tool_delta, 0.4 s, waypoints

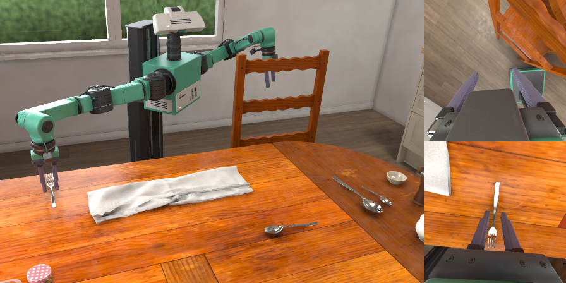R -506 770 1165, 0 100 0, -92 0 -39, 26. L 309 635 1946, 17 99 -3, -41 5 -91, 80. Camera 1552, 2 45 90, 100 -4 0

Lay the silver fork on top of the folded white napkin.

R497500524500500501500 L500500500
